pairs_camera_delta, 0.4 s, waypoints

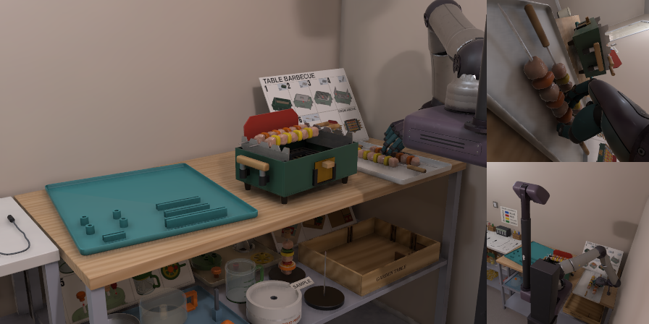R 497 -31 1792, -45 73 52, -73 4 -68, 36, tips 14 21 124, 24 72 126, 7 72 125, -10 40 66, -22 39 60. Base. Camera 520, -1 -96 -29

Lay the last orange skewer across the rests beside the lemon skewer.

position x=+0 y=+0 z=+0 rotation rx=+0.0 ry=+0.0 rz=+0.0 grip=-12 thumb thumb_x=+1 thumb_y=+5 thumb_z=+0 index index_x=+0 index_y=-9 index_z=-1 middle middle_x=+0 middle_y=-6 middle_z=+0 ring ring_x=+0 ring_y=+0 ring_z=-1 little little_x=+1 little_y=+0 little_z=-1 | base forward=+0 left=+0 turn_left=+0.0
